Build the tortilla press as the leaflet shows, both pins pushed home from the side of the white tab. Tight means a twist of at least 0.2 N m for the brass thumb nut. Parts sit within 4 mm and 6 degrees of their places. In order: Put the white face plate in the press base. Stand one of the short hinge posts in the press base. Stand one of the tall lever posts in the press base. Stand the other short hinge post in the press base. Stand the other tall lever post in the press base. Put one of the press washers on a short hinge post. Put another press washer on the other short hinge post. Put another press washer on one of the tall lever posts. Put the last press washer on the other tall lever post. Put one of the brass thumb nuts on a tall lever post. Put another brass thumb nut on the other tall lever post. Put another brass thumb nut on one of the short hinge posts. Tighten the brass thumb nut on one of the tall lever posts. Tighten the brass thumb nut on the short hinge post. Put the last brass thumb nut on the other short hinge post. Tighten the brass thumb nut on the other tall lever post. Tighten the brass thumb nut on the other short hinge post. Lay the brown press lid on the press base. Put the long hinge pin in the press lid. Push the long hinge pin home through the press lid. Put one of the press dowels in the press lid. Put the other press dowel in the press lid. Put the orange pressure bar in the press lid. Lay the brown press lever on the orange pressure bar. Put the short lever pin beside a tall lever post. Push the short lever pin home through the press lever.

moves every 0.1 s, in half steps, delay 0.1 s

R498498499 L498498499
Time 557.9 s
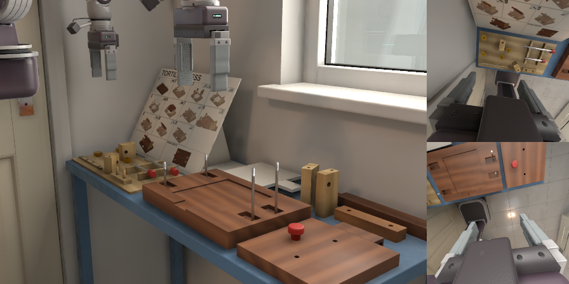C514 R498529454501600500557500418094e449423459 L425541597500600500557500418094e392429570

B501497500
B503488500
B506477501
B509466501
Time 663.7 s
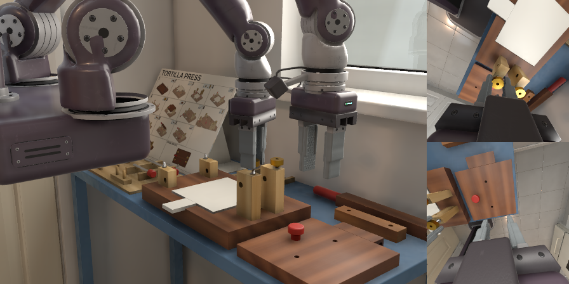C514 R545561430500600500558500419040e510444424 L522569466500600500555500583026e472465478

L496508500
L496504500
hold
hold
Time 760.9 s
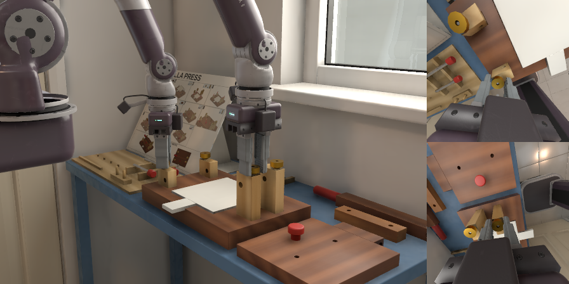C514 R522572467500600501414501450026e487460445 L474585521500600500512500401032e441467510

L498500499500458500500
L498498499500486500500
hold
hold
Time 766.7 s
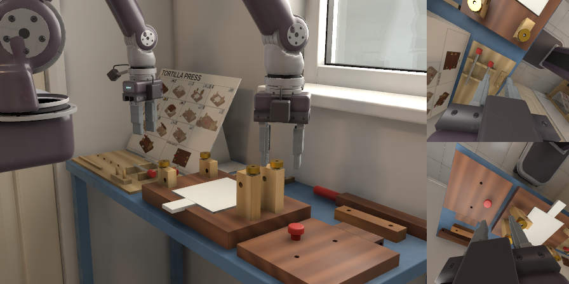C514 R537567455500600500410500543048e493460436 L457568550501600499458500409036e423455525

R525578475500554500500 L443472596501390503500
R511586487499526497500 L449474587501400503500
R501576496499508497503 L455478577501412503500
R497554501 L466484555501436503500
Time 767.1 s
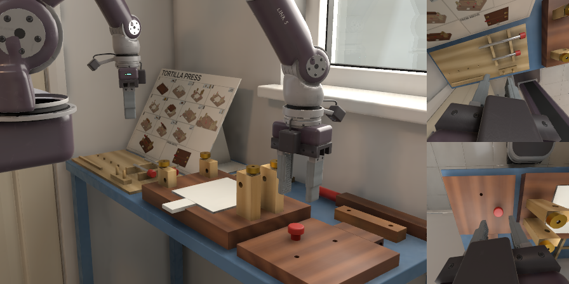C514 R542583451499600500430499571048e501473436 L446562569501600499535499406036e415454534

R496534500 L476490534502460501500
R496516499 L487494516502480501500
hold
hold
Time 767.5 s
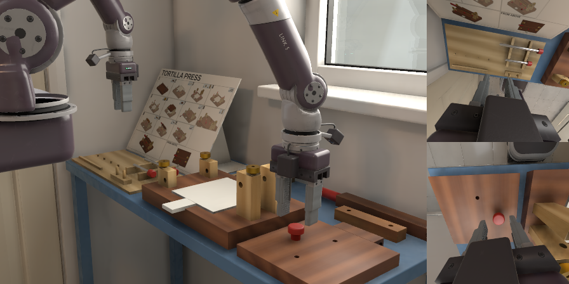C514 R541589451500600500430500571051e502477437 L442561576500600500559499419036e413455536

hold
hold
hold
R498510499
R497520501
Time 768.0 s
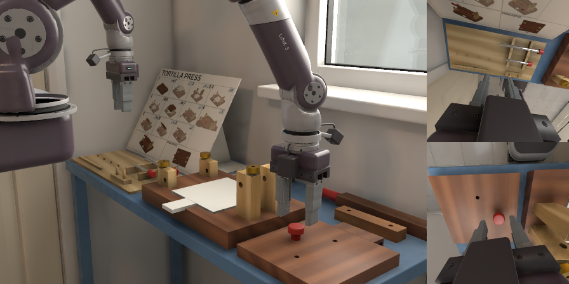C514 R542589451500600500430500571051e502477437 L442561576500600500558500419036e413455536

R497530501501500498500
R497534501
R498532499
R498524499
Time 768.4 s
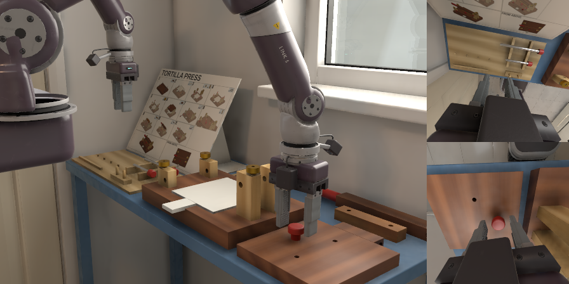C514 R541596452500600500430500571051e504483438 L442561576500600500558500419036e413455536

R498512499
hold
hold
R496498499500500500460
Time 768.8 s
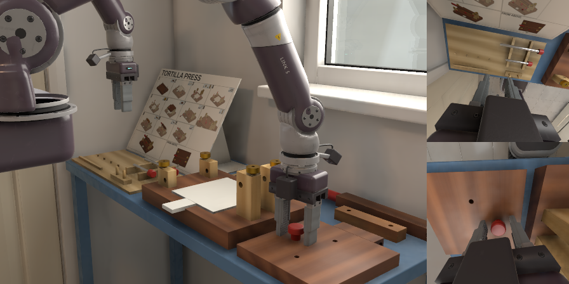C514 R541599452500600500430500571051e505484438 L442561576500600500558500419036e413455536

R498498499500500500460
R499498497500500500464
hold
hold
hold
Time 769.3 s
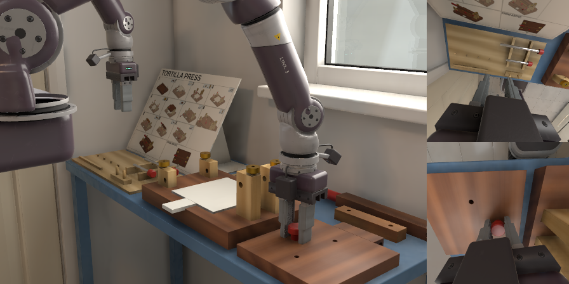C514 R541599452500600500430500571029e505484438 L442561576500600500558500419036e413455536

R498488499
R500476500
R501456498
R499442497
R498434499
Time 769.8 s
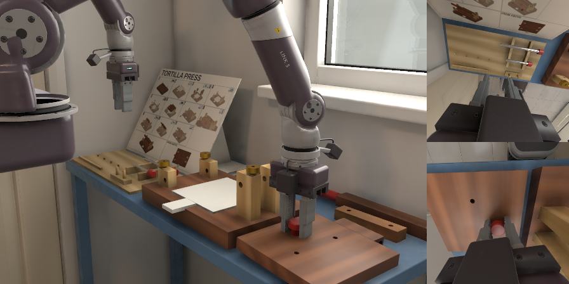C514 R541593451500600501430500571029e503478437 L442561576500600500558500419036e413455536

R500434500
R502448501
R500466500 L498498499
R500482500
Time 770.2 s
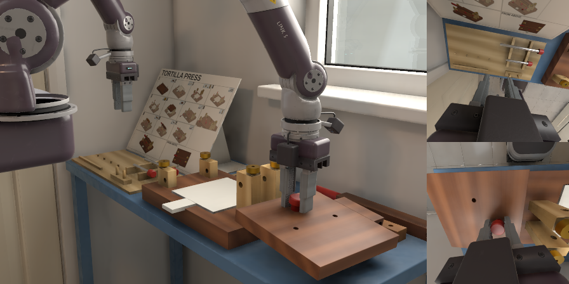C514 R541582452500600501430499571029e500471436 L442561576500600500558500419036e413455536

hold
hold
R499492497
hold
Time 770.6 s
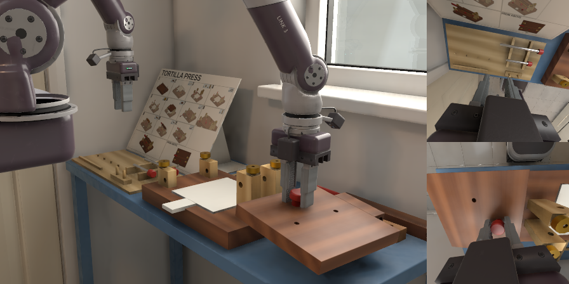C514 R541582452500600501430499571029e500471436 L442561576500600500558500419036e413455536

R498492499497500497500
R498488499
R498478499
R498462499
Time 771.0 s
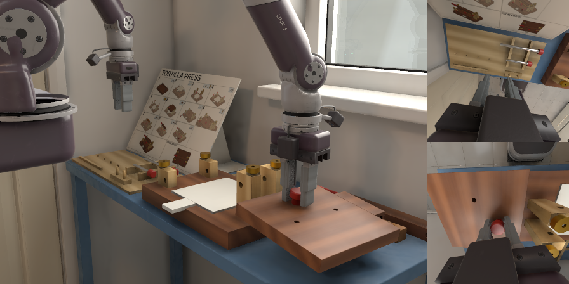C514 R541580452500600500430500571029e499470436 L442561576500600500558500419036e413455536

R498446499
R500430500
R500414500
R500404500
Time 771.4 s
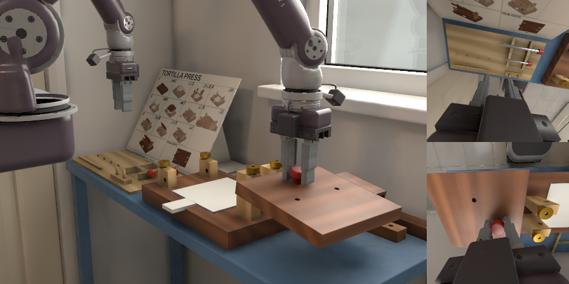C514 R541566452500600500430500571030e494461434 L442561576500600500558500419036e413455536

R497400501499498497500
R487406512499488497500
R470416527499470497500
R455442543497454497500
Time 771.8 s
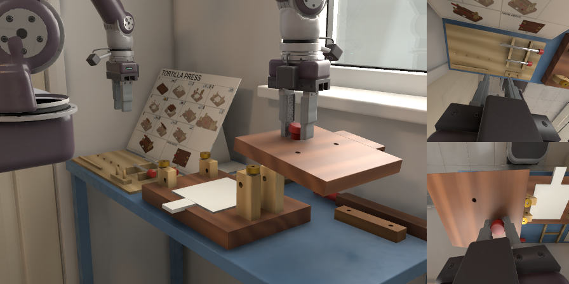C514 R538547454501600501422500563030e485450433 L442561576500600500558500419036e413455536

R447470554498444495500
R441490557500440496500
R439494558499438497500
R439494558499438497500
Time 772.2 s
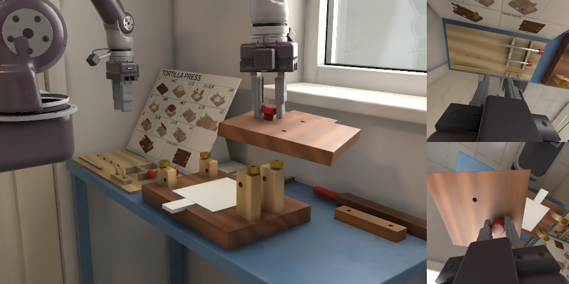C514 R526544467504600500403503522030e476445438 L442561576500600500558500419036e413455536

R439496558500440496500
R441496558501440496500
R441494558501438496500
R441494558501436496500
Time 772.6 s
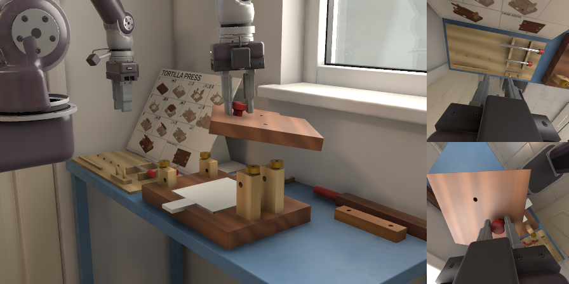C514 R513544480505600502403505476030e469444443 L442561576500600500558500419036e413455536

R439496558501438496500
R442510555501442496500
R448538551503446497500
R461560534502462501500
